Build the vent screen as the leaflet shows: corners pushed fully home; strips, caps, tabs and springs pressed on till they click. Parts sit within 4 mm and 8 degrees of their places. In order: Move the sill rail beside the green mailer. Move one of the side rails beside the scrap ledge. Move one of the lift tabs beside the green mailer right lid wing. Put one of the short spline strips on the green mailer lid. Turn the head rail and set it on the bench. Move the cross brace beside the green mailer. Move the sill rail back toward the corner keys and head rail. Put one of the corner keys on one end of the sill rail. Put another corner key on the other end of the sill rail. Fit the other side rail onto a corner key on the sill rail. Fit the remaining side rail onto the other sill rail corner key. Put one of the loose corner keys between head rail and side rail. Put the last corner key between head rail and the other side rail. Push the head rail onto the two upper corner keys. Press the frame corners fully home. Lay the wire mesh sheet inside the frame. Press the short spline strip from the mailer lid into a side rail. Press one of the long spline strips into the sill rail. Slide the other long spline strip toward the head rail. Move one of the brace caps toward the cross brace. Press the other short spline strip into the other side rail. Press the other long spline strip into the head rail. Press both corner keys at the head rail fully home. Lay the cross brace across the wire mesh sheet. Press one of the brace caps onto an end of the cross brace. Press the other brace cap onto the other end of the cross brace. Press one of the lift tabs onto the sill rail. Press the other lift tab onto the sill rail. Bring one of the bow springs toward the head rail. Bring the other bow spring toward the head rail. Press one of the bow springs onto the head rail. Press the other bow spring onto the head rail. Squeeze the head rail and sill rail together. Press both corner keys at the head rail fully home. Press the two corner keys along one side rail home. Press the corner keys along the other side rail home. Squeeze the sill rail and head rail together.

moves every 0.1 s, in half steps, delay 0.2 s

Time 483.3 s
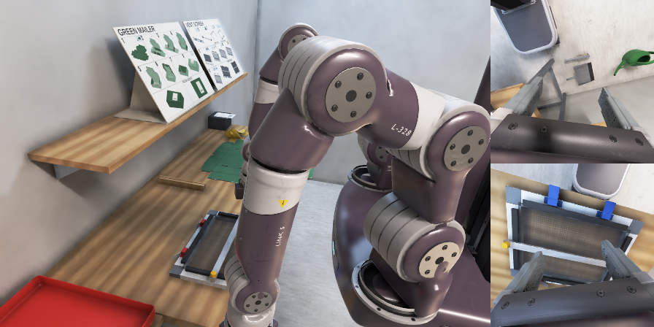C525 R510641448500600500517500401093e532517445 L505640333500600500434500425094e523516337

hold
hold
hold
R507504483500486500460 L488502526502508501460
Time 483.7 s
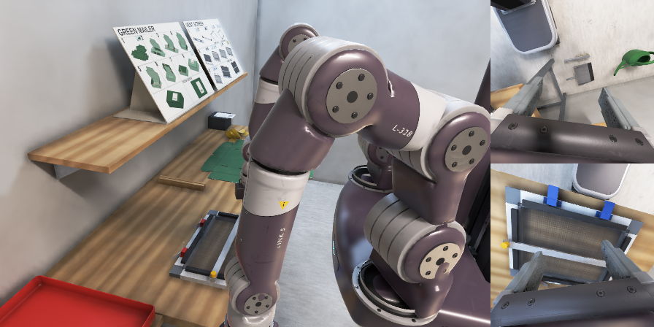C525 R510641447500600500517500401093e532517445 L505640332500600500434500425094e523516337

R513510462500470500460 L471506553506518502460
R517516443500454500460 L453510580509528502460
R518518431500446500460 L446512597512534504460
R523520425500440500460 L440512608512538504464
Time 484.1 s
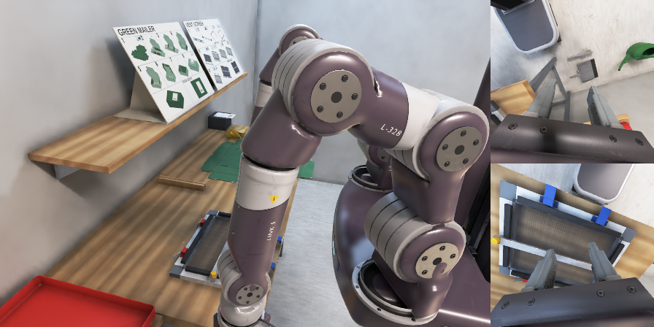C525 R512643440500600500535500406041e531519440 L499641342499600503426501432036e520518342

R524520423499440502486 L439510609514538505500
R521518424499440502500 L440512608514536505500
R521520424500440500500 L439512609515536503500
R521520424500440500500 L439512609515538503500
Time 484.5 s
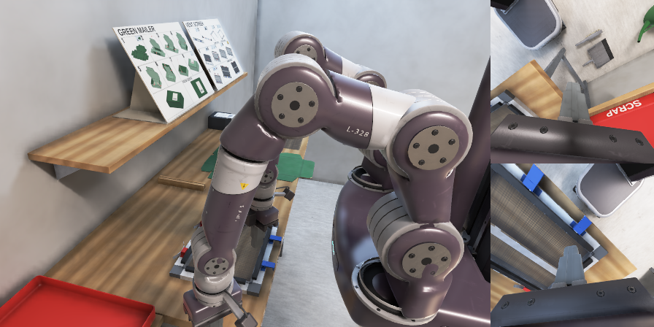C525 R516648425500600500571500429000e530522427 L487645364499599511411504454000e515524354

R520524425500440500500 L439512609515538503500
R519532434497448500500 L439510609514536505500
R516540447497458500500 L439510609514536505500
R513544470499476502500 L439512609515538506500
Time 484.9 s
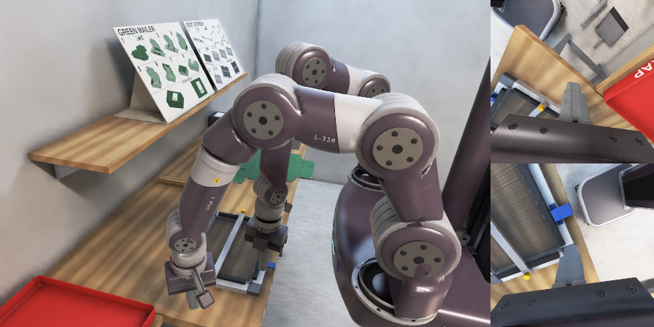C525 R520653410500600500593500463000e530527414 L474647386501598519402505479000e509533364

R507542490500490500500 L441512610516538505500
R504528501 L441512610515536503500
L443512607514536505500
L449516596514532505500
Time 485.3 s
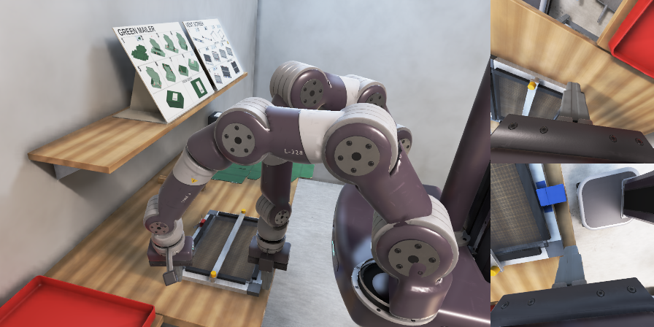C525 R521661406501600500597499474000e527534409 L460651411506596528400504509000e502545373

L458522581511526506500
L473532550508516503500
L489536522503508502500
L498526506
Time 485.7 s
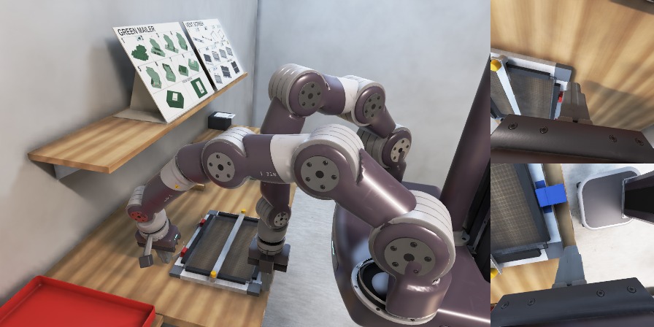C525 R521661406500600500597500474000e527534409 L452656425509594532403501525000e498561380

hold
L502500501502500501500
hold
hold
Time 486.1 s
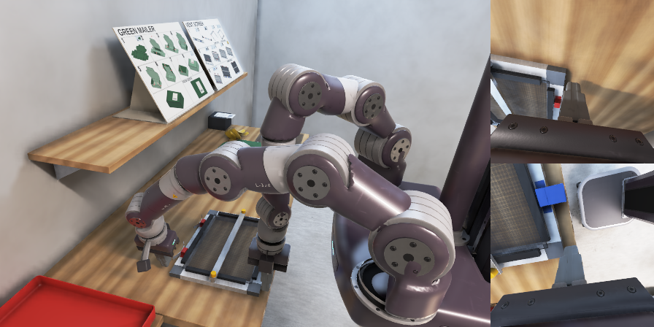C525 R521661406500600500597500474000e527534409 L452659425509594533403500526000e497564381

R502506501 L503504500
R500516503 L503514500
R500522503 L504520501
R500522503499500502500 L503520502
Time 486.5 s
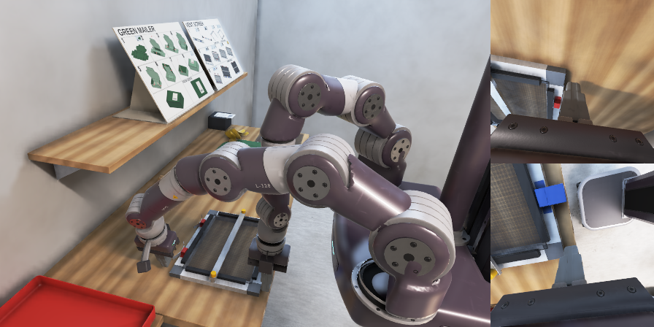C525 R521663406500600500597500474000e527536409 L452660425509594533403500526000e497566381

R500518503 L503518502
R502514501 L503514502
L504506501500502500500
L503500500
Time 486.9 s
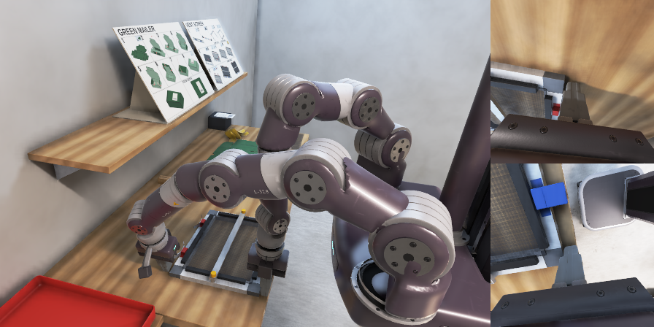C525 R521667407500600500597500474000e525540409 L452664426509594533403500526000e497569381

hold
hold
R496500502 L507498498
R492500504 L512498497
R490498503 L512498497
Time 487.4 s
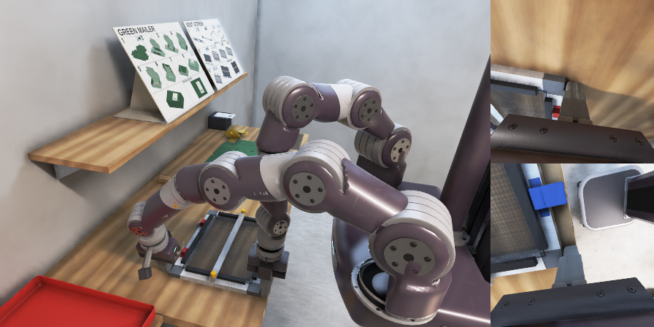C525 R521667407500600500597500474000e525540409 L452665425509594533404500527000e497569381

R492498504 L512498497
R488498503 L516498495500500500500
R485498504 L521500495
R484498501500500503500
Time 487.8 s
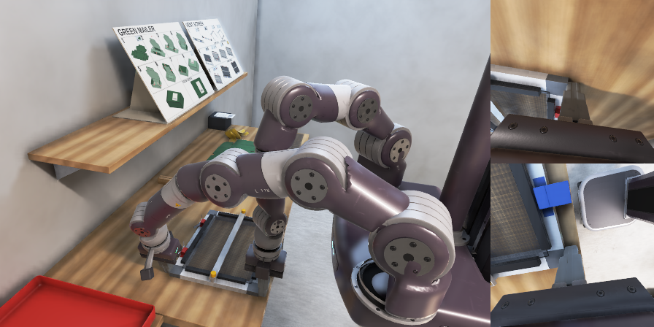C525 R519667408501600500597499474000e524540410 L453664425508594533403499526000e497567381

hold
hold
hold
R483498500 L524502495
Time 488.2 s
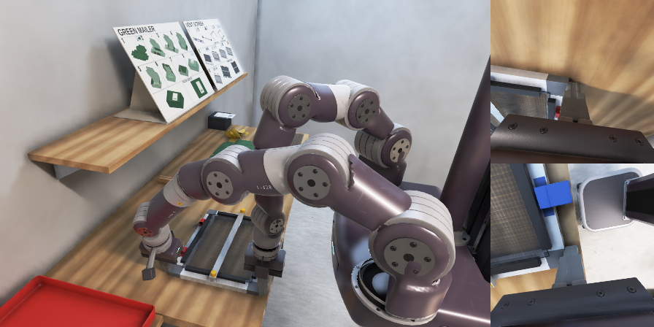C525 R519667408502600500597498475000e524540410 L453664425506594534403497525000e498566381

R480498500 L526502495
R477498501 L529504491
R476498499 L532506491
R476498499
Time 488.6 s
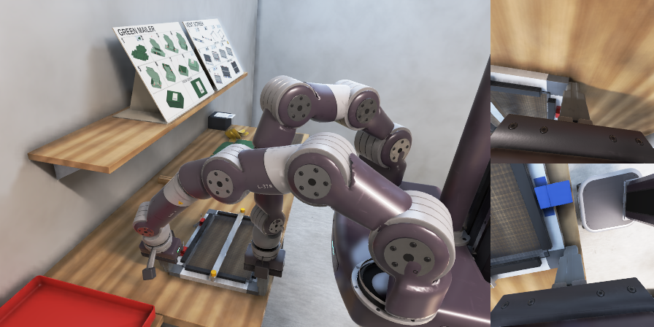C525 R519667408502600501597498475000e524540410 L454663425505594534403496525000e498565381

hold
hold
R482498497 L525510493
R486498495 L518510496
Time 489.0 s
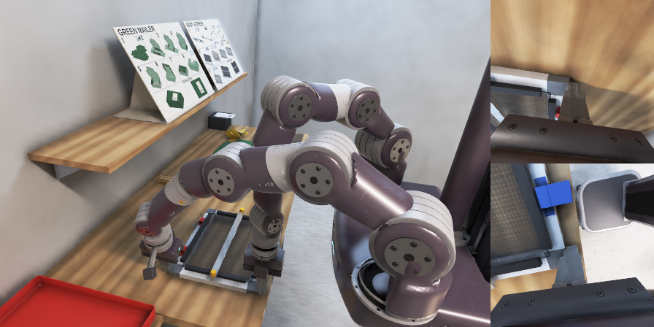C525 R519667408503600501597498475000e524540410 L453663425504594535403495525000e498565381

R492498494 L514508498
R495496494 L511500498
R502482494 L506486499
R508468493 L500470500
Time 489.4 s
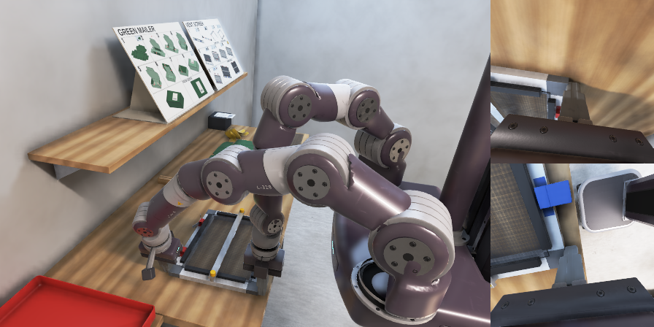C525 R519667408502600501597498475000e524540410 L453664425506594534403497525000e498567381

R508462496 L499462502
R508466499 L496464502
R506478499 L500478500
hold
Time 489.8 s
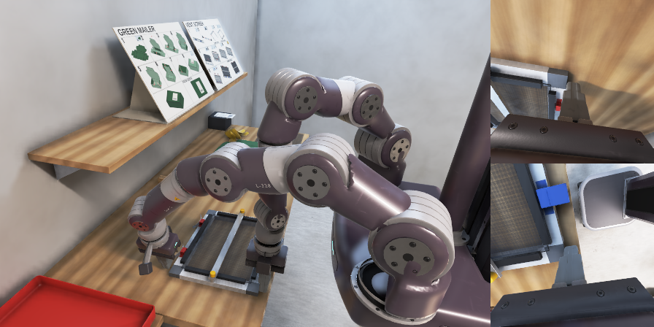C525 R520661407500600500597500474000e527534410 L453658425509594533404500526000e497563381

hold
hold
hold
R504474508500500500540 L508476496500500500540
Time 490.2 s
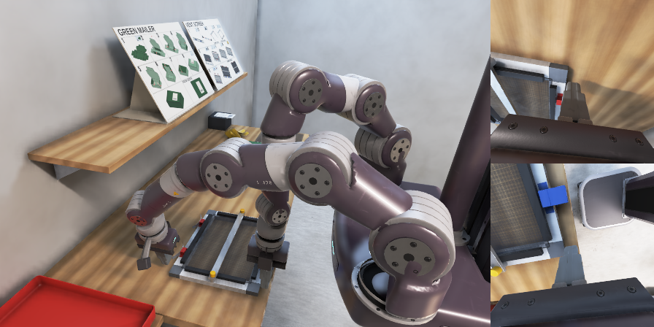C525 R520660407500600500597500474000e528533410 L452657425509594533404500526000e497563381

R505452521500500500540 L517454487500500500540
R510448554502500501540 L535438469500500500540
R516462589502500501540 L551438451500500500540
R518472607502500501540 L556444447500500500540
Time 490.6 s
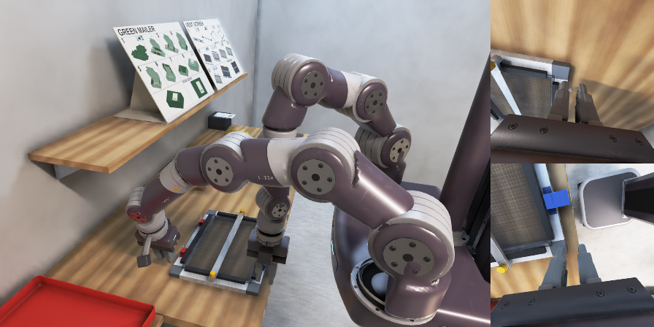C525 R520654410500600500597500475046e530526415 L454651423509594533403500526040e500554379

R517476612500500500518 L553454452498500499524
R516478613 L541466461
R516478613 L530474470
R513476614503500500500 L519486484
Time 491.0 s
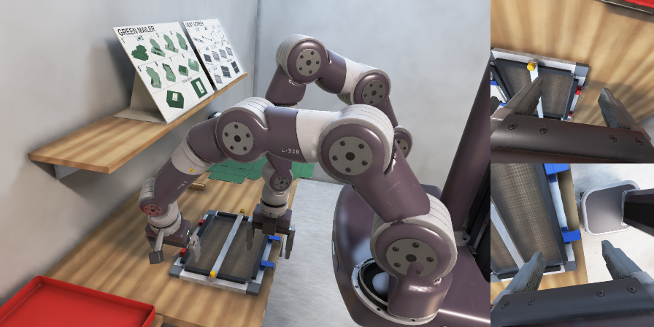C525 R524648431499600499597501475094e531521435 L465641413508594534403499526094e506539373

R513474614 L509494494
R513474614
R510472612e539480581
R508474603e544484568
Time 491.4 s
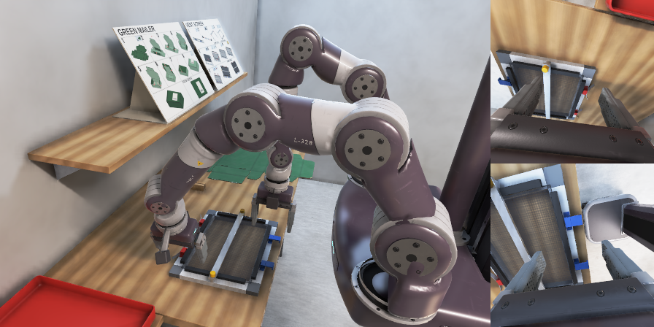C525 R527644454499600499597501475094e536517455 L467639411508594533403500526094e508536371

R506476589e544488552
R512484571e528496543
R511490553e519498529
R506494529 L501498498
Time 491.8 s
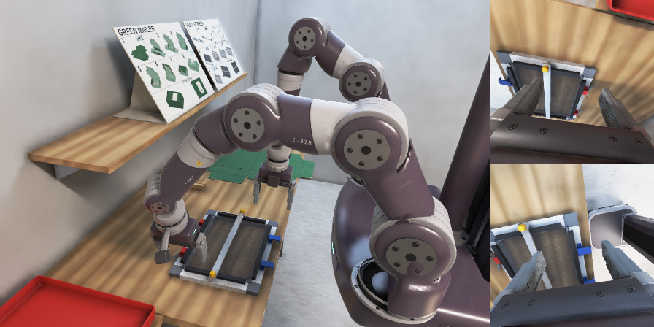C525 R529640474499600499597501474094e544514467 L468639411509594533403500526094e508536371

hold
hold
hold
hold
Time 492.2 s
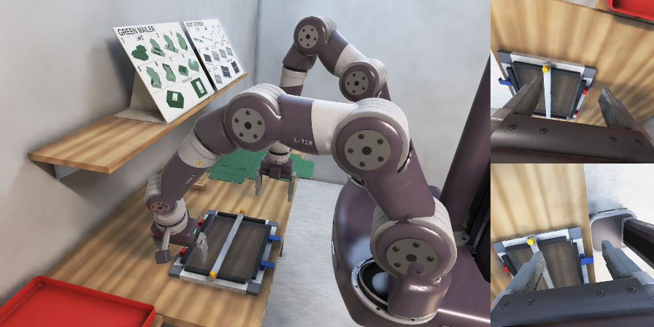C525 R530639479499600500597500475094e545514469 L468639411509594533403500526094e508536372

hold
R501500496 L500498497
hold
hold
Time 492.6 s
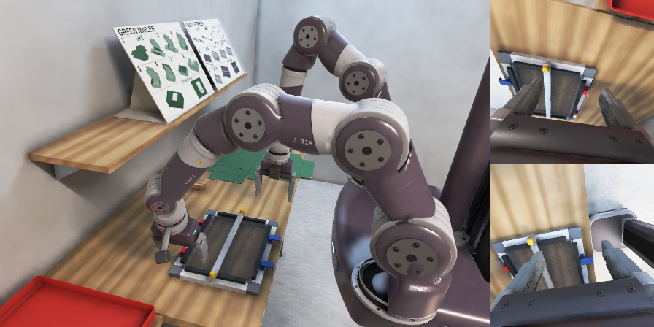C525 R530639479499600500597500474094e545514469 L468639411509594533403500526094e508536371

hold
B500499499
B503495492
B507487477
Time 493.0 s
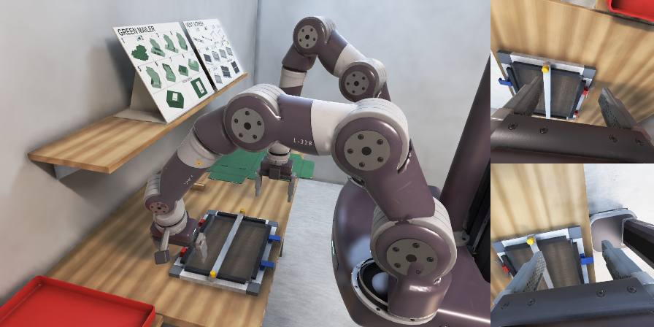C525 R530639479499600500597500474094e545514469 L467639411509594533403500526094e508536372

B512477461
B516468446
B520461436
L504498505 B521457429
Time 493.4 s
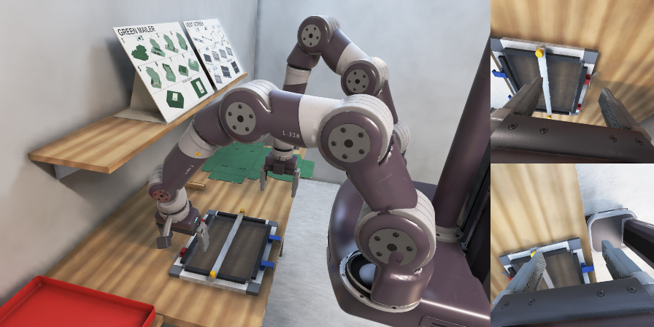C525 R537639493500600500594501465094e551514482 L468639431512594532407500536094e504537389

B521456427
B520458429
B519462435
B516468446
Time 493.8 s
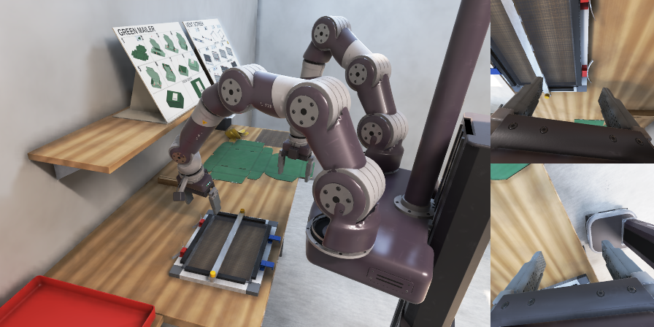C525 R557639523499600500584500446094e569514508 L477639476518594529416500554094e503536426

B512476459
B507486475
hold
hold
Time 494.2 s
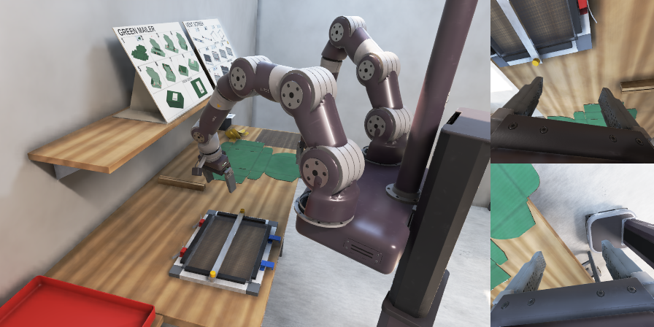C525 R572639538499600500577500436094e581514521 L487639502522594526423500564094e507536448

hold
hold
hold
hold
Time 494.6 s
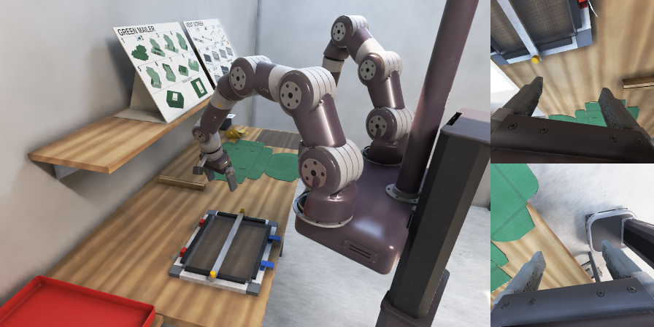C525 R572639536500600500577501436094e581514521 L486638500522594526423500564094e507536449

hold
hold
hold
hold
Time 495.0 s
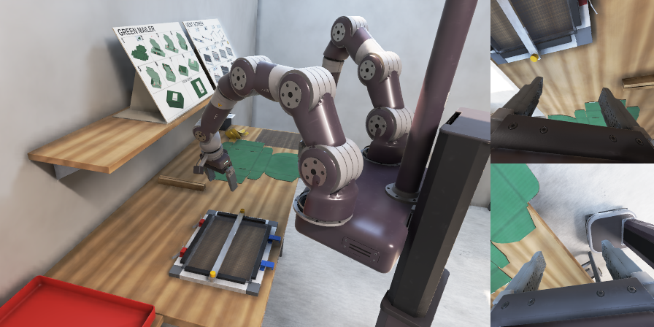C525 R572639537499600500577500436094e581514521 L487639501522594526423500564094e507536449

R486504472500494500460 L489508494495492504460
R470512443500488500460 L476520489487482508460
R454518414500482500460 L462530484480472510460
R443522396500480500460 L454536481476466512460
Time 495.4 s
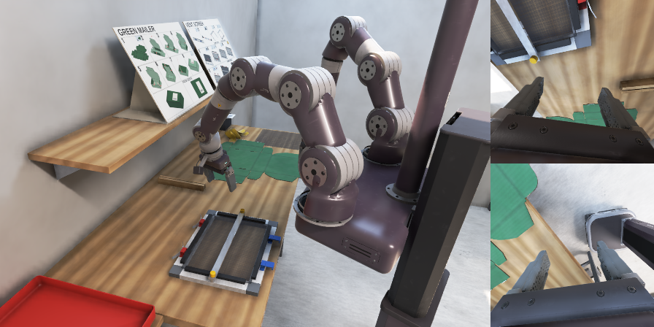C525 R569640532500600500580500439054e578514519 L484641500518596523420501560060e506537449

R437524386500478500460 L451540479475464514460
R437522386500476500479 L451542479475464514478
R436518388499476502500 L457544481478468513500
R436518388499476502500 L466546482482472511500
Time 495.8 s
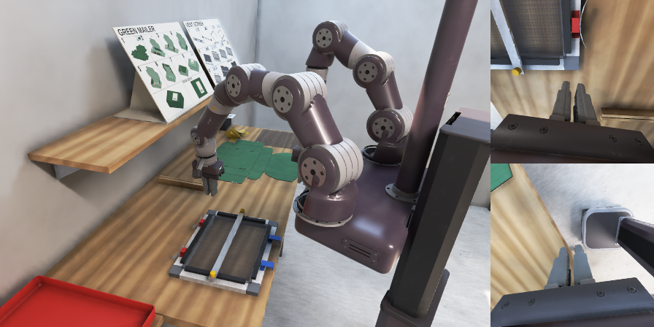C525 R557646510500600501588500452000e562519506 L474649496506599509407502538000e503544454

R434520387497476500500 L480546487488482509500
R438522389497478500500 L491540496
R444528401499480502500 L498526499499498502500
R454534421499484502500
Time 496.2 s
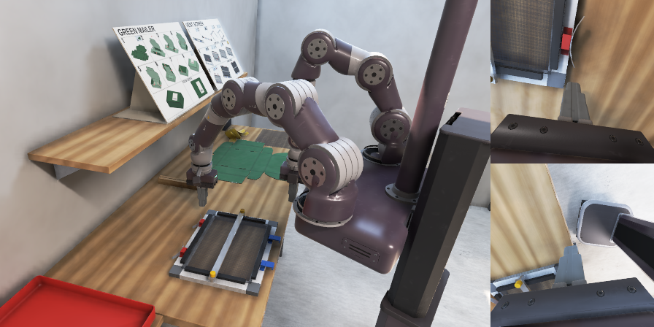C525 R545651487501600500595500468000e551524486 L469659494500600500403500525000e501552457

R470540453499490502500
R484540481
R495526496
hold
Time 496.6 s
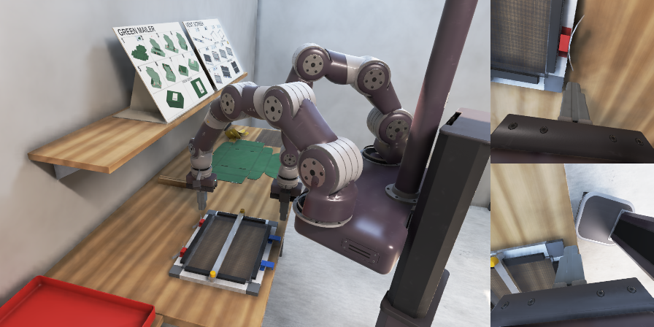C525 R539660477500600500597500475000e545533476 L469660494500600500403500524000e501554457

R500498500
hold
hold
hold
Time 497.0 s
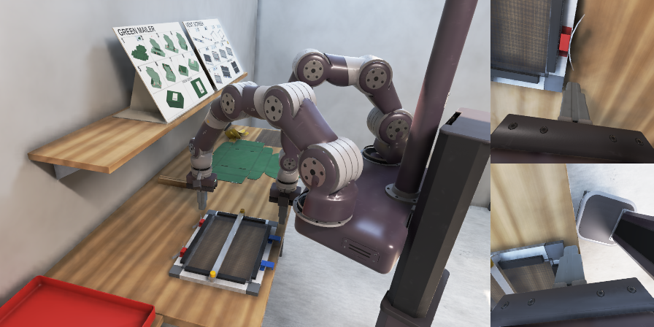C525 R539661477500600500597500475000e546534476 L469660494500600500403500524000e501554457

hold
L503498500
R502498501 L504498501
hold
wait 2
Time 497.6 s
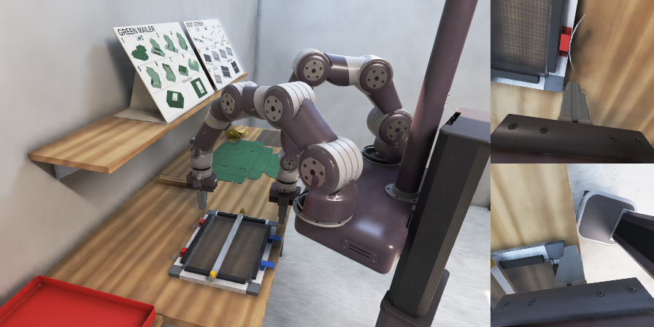C525 R538661477500600500597500475000e547534476 L469660494500600500403500524000e501554457

R501508498 L502506501
R501516498 L503516500
R503522500 L504522501500502500500
R501522498 L504522501
R501518498 L504518501
